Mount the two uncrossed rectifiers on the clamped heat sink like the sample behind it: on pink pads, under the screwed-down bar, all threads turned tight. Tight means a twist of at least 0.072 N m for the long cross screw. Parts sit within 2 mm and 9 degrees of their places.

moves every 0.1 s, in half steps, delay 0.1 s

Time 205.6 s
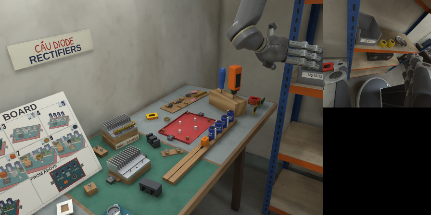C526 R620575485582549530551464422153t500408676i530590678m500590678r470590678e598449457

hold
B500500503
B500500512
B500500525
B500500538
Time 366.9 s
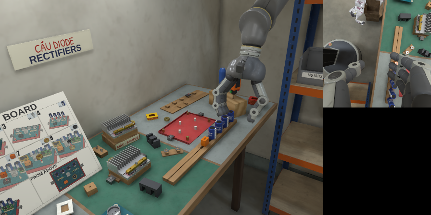C526 R553594428477594474417495556067t500453676i530543678m500543678r470543678e630452438

R522496541491534511500
R522496541493534510500
R523496538493534510500
R523496538492534513500
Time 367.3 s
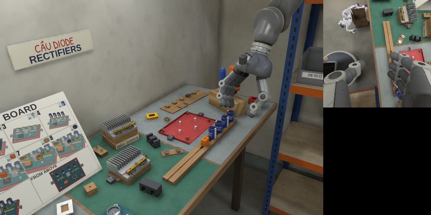C526 R558593438462589476438494578067t500453676i530544678m500543678r470543678e643453444

R521496539492534513500
R521496539492534513500
R520496538494534512500
R523496538494534512500
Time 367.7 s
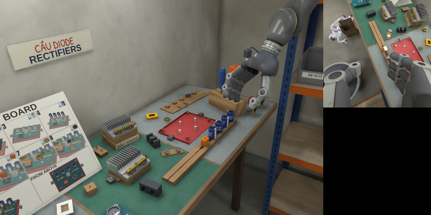C526 R562592447449584483461495592067t500453676i530544678m500544678r470543678e658456449

R523496538495534514500
R521496539498536514500
R520496538498536514500
R520496538499534513500
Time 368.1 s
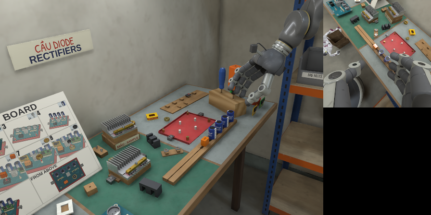C526 R567591455438578496487495599067t500453676i530544678m500544678r470543678e673462452

R521496536502534513500
R521496536502534513500
R519496536502534513500
R519496536505536514500e553550508
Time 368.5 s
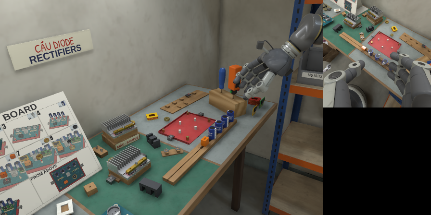C526 R571590463432573511511495599067t500453676i530544678m500544678r470543678e688470454

R519498536507536513500
R519498536507534513500
R519498536507534513500
R517496534508534514500
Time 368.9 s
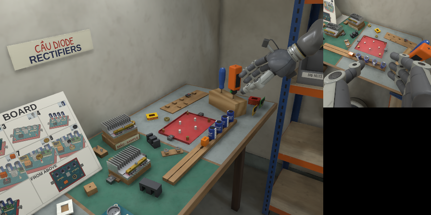C526 R575589473432564534541494591067t500453676i530544678m500544678r470543678e698481456

R517496537509536513500
R517496537508536511500
R517498537508534511500
R516498535508534511500
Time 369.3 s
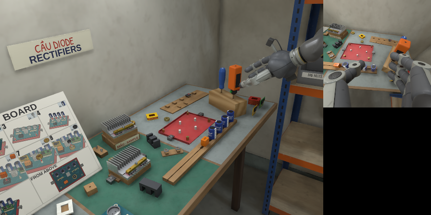C526 R580588482438556555564495577067t500453676i530544678m500544678r470543678e704495458

R516498535508534511500
R514498532507532510500
R511498529507528510500e496570508
R509496523506522508500e497560507
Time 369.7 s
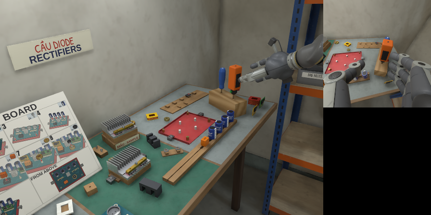C526 R584587490450548572581497558067t500453676i530544678m500544678r470543678e704509460

R509498519505518506500
R505500514502512503500
R501500509501508502500
hold
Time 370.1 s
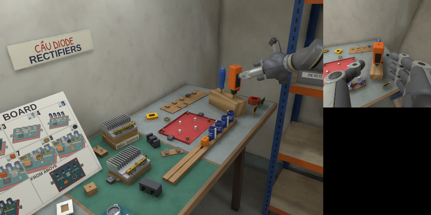C526 R586587494458543580588500547067t500453676i530544678m500544678r470543678e704519461

hold
hold
Re489476508
Re472444513
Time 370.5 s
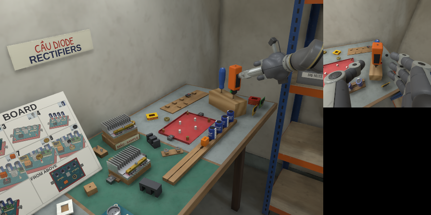C526 R586586495459543581589500545067t500453676i530544678m500544678r470543678e703520461

Re461430514
Re457428512
R502500499500500500500e454430509
Re452434505
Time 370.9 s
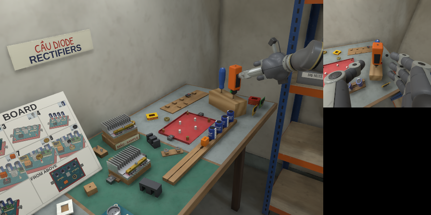C526 R586586495459542581589500546067t500453676i530544678m500544678r470543678e695507464

Re445434503
Re446436500
Re443440497
Re444442494
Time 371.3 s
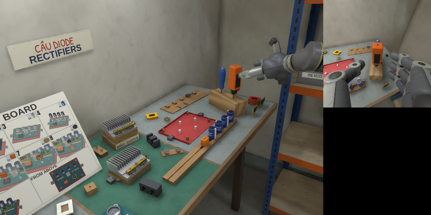C526 R586586494458542581589500546067t500453676i530544678m500544678r470543678e685493464

Re439444490
Re440448489
Re441452486
Re439456485
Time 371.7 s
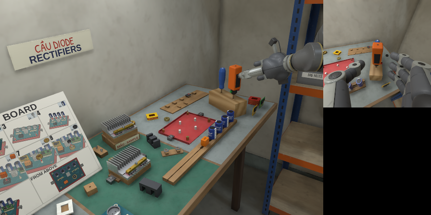C526 R586586494458542581589500546067t500453676i530544678m500544678r470543678e672481463

Re440458482
Re444464481
hold
hold
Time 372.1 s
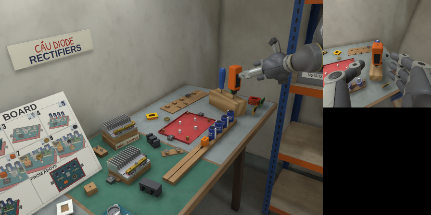C526 R586586494458542581589500546067t500453676i530544678m500544678r470543678e659472459

hold
hold
hold
R496504505t500505500i500495500m500495500r500495500
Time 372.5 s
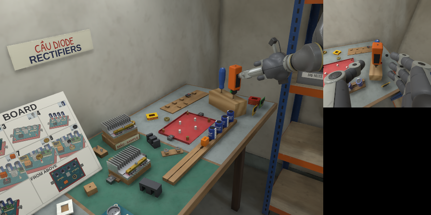C526 R586586495459542581589500546067t500453676i530544678m500544678r470543678e659471459

R495508514
R488514524t500505500i500495500m500495500r500495500
R481518536i500499500m500499500r500499500
R477524544500500503500t500506499i500497500m500497500r500497500
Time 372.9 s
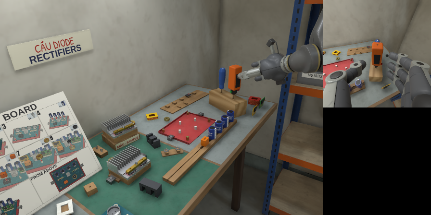C526 R584588497459542581589500546059t500457676i530539678m500539678r470539678e658473460

R476526549t500502500i500499500m500498500r500499500
R477524546m500499500
R479522540
R484518532
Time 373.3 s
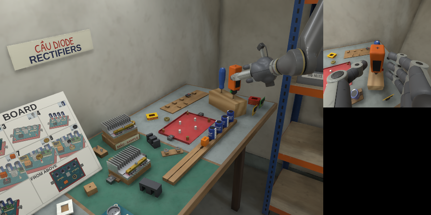C526 R579594508458542581589501546054t500460676i530538678m500537678r470538678e655479462

R489512525
R490506517
R494504509
hold
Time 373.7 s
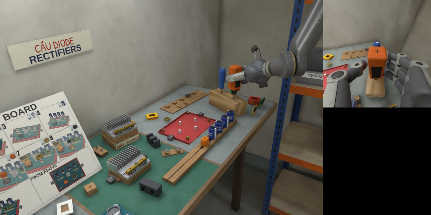C526 R576597514458542581589501546054t500460676i530538678m500537678r470538678e653482463

R500500500
R500500500
hold
Rt500505500i500495500m500495500r500496500
Rt500506500m500494500r500495500
Rt500506500i500495500r500495500
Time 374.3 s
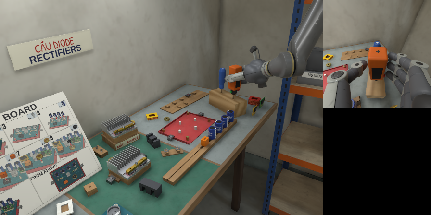C526 R576597514458542581589501546054t500460676i530538678m500537678r470537678e653482464

Rt500506500i500495500m500494500r500495500
Rt500506500i500495500m500494500r500495500
Rt500506500i500495500m500494500r500495500
Rt500501500i500494500m500500499r500499500
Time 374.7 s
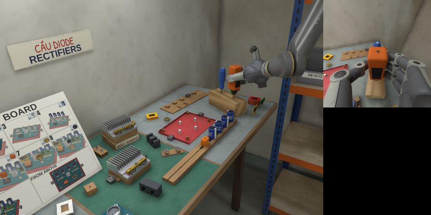C526 R576597514458542581589501546040t500467676i530531678m500530679r470531678e653482464

Rt500507498i500497499m500496499r500497499
Rt500519494i500492498m500490497r500491498
Rt500529489i500487496m500484496r500486496
Rt500531487i500485495m500483495r500484495
Ri500484495m500482495r500483495
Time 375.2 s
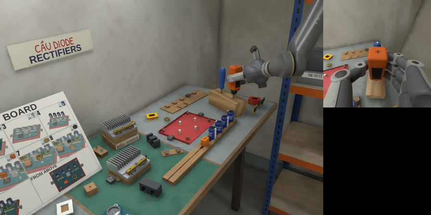C526 R576597514458542581589501546037t500469676i530529678m500529678r470529678e653482464

hold
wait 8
R500496500
R500492500
R500484500
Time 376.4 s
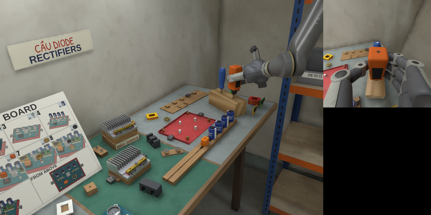C526 R576597514458542580589501546036t500470676i530529678m500529678r470529678e653482463

R500476500
R500466500
R500456497
R499446498
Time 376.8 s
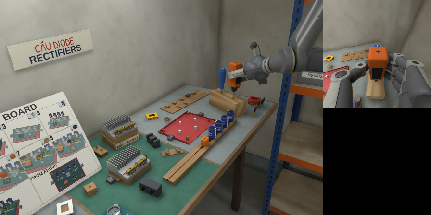C526 R576593514458542580589501546036t500470676i530529678m500529678r470529678e653478462

R500442500
R500436500
R498434497
R483448480
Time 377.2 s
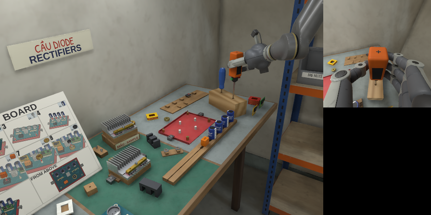C526 R575580514458542580589501546036t500470676i530529678m500529678r470529678e655466455

R462464461
R439484443500498500500
R427496434502496499500
R424504426502496499500
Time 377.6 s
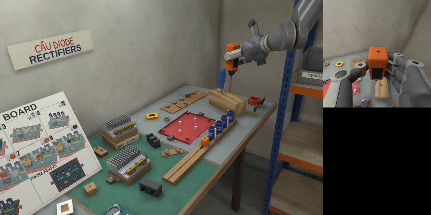C526 R568572506457542580589502546036t500470676i530529678m500529678r470529678e650459450

R426504425500496500500
R427502427
R425502428500496500500
R424502426500496500500e439520490
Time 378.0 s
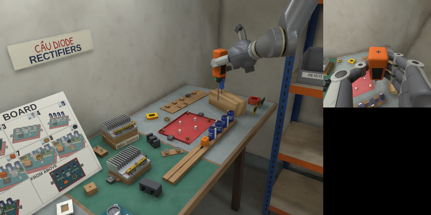C526 R551573490456542579587501549036t500470676i530529678m500529678r470529678e635461449

R424502426500496500500e440522489
R427502427500496500500e437522484
R425502428500496500500e436520480
R424502426500496500500e436522477
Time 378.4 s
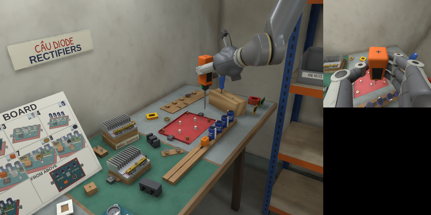C526 R535574474453542578586501551036t500470676i530529678m500529678r470529678e621466446

R427500427500496500500e438524473
R427502427500496500500e439524470
R427502427500494500500e440526469
R425502428e441526466
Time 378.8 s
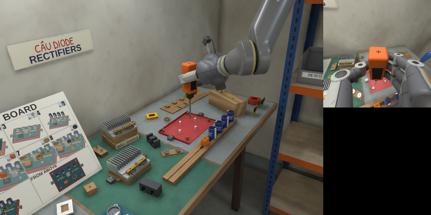C526 R518574458452542577585500553036t500470676i530529678m500529678r470529678e607471440

R425500428500496500500e443528462
R427500427500496500500e445530461
R429502426500496500500e448528459
R427500427498494501500t500529489i500483495e448532456
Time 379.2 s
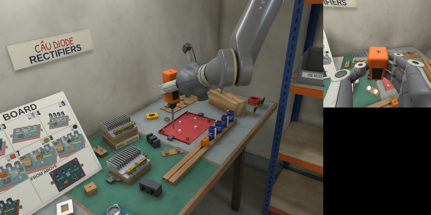C526 R503575444450542575583500555036t500470676i530529678m500529678r470529678e594478432

R427502427e450534455
R428502428500496500500e452534451
R429500430501494502500e455538451
R437502437e463534455
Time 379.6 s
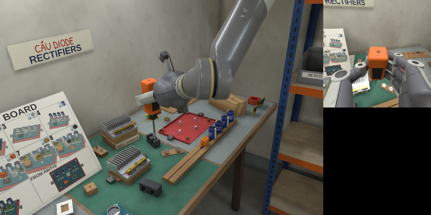C526 R485576426448543574582500558036t500470676i530529678m500529678r470529678e583485421

R446504446500496500500e468532459
R462514461500496500500
R478524476
R490524490
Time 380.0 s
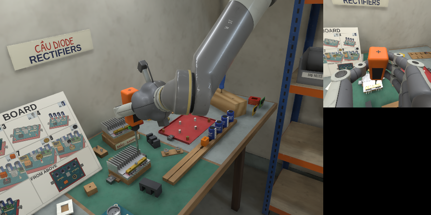C526 R472578414446542573580500560036t500470676i530529678m500529678r470529678e575493412

R498514497
R503506500
hold
R501498502
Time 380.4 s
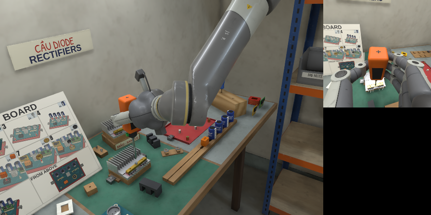C526 R471582413446542572580500560036t500470676i530529678m500529678r470529678e574496411

hold
hold
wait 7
R498502501500502500500
R497506502500506500500
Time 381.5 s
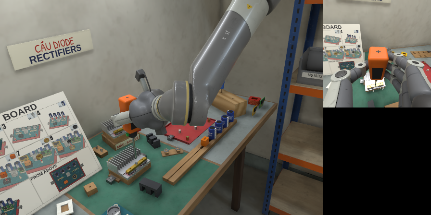C526 R471582413446542572580500560036t500470676i530529678m500529678r470529678e574496411

R498510501
R500510500
R501508502
R501506502
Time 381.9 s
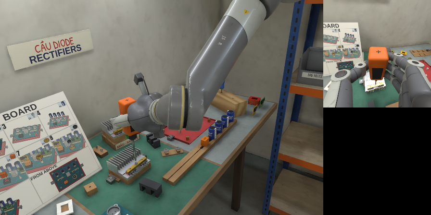C526 R470584413447542574581500558036t500470676i530529678m500529678r470529678e573498409

R502506499
R502504499
R502504499
R500504500
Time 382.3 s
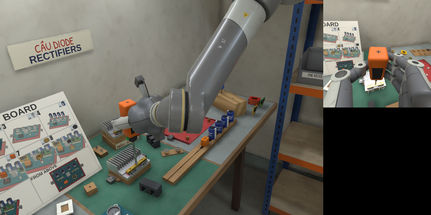C526 R470586413447542574581500558036t500470676i530529678m500529678r470529678e572499409

R500506500
R502510499
hold
R500510500499500498500
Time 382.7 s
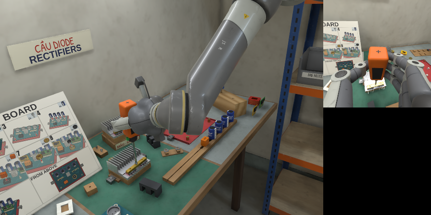C526 R470586413447542574581500558036t500470676i530529678m500529678r470529678e572500409

hold
hold
R503510500
hold
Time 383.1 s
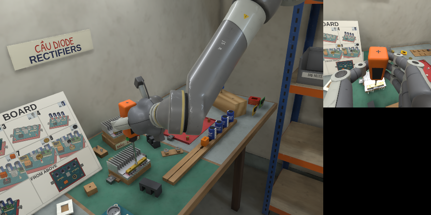C526 R470586413447542574581500558036t500470676i530529678m500529678r470529678e572500409

hold
hold
R502510499
hold
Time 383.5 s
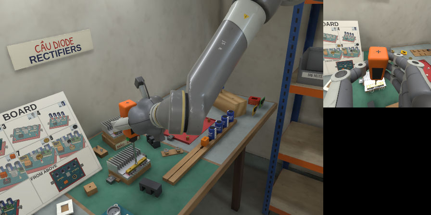C526 R470587413447542574581500558036t500470676i530529678m500529678r470529678e572500409

hold
hold
Rt500528489i500482494r500482494
hold
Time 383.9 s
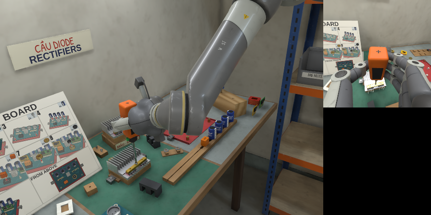C526 R470587413447542574581500558036t500470676i530529678m500529678r470529678e572500409

R500510500
hold
hold
R503510500
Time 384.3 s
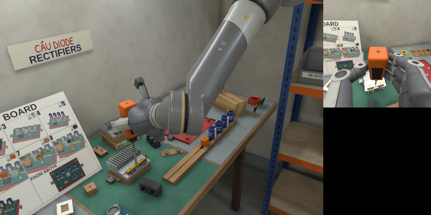C526 R470587413447542574581500558036t500470676i530528678m500529678r470529678e572500408

hold
hold
hold
hold
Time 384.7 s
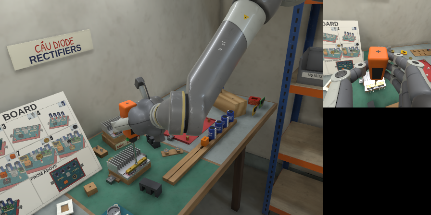C526 R470587413447542574581500558036t500470676i530528678m500529678r470529678e572500409

hold
hold
R502510499
hold
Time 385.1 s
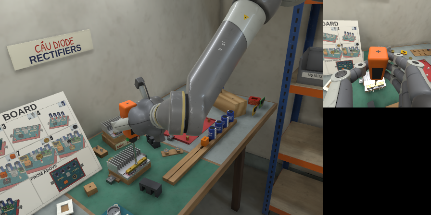C526 R470587413447542574581500558036t500470676i530528678m500529678r470529678e572500409

hold
hold
hold
hold
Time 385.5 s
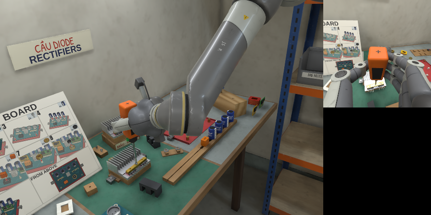C526 R470587413447542574581500558036t500470676i530528678m500529678r470529678e572500408

hold
hold
hold
hold
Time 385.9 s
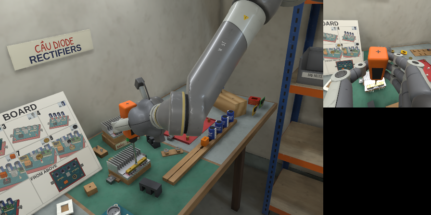C526 R470587413447542574581500558036t500470676i530528678m500529678r470529678e572500408

hold
hold
R500510500
hold
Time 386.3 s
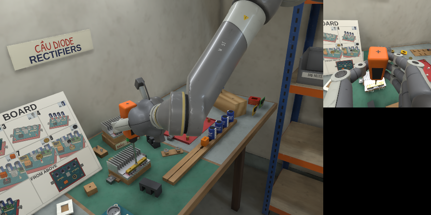C526 R470587413447542574581500558036t500470676i530528678m500529678r470529678e572500408

hold
hold
hold
hold
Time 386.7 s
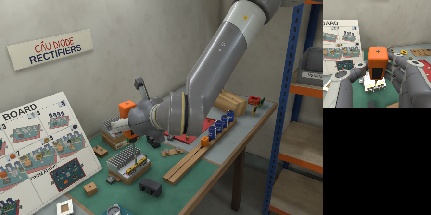C526 R470587413447542574581500558036t500470676i530528678m500529678r470529678e572501408

hold
hold
hold
hold
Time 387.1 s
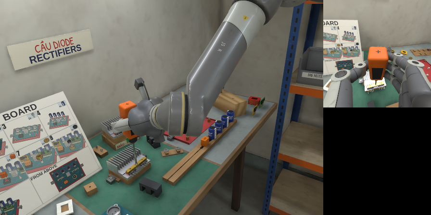C526 R470588413447542574581500558036t500470676i530528678m500529678r470529678e572501408

hold
hold
hold
hold
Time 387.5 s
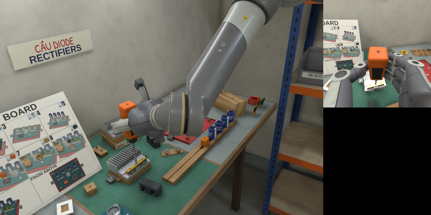C526 R470588413447542574581500558036t500470676i530528678m500529678r470529678e572501408

R503508500
hold
hold
hold
